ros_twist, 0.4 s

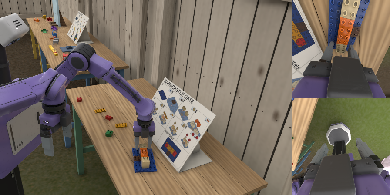R 341 -110 1011, 0 0 -100, 0 -100 0, 94. L 533 251 785, 0 -1 -100, -92 -40 0, 48. Base. Camera 779 -699 1551, -22 86 -46, 96 28 6

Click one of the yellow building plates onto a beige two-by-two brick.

right_twist: {linear: {x: 0.000, y: 0.000, z: 0.000}, angular: {x: 0.00, y: 0.00, z: 0.00}}
right_gripper: {position: 0.094}
left_twist: {linear: {x: -0.031, y: 0.032, z: 0.058}, angular: {x: 0.02, y: 0.01, z: 0.36}}
left_gripper: {position: 0.048}
cmd_vel: {linear: {x: 0.000, y: 0.000}, angular: {z: 0.000}}
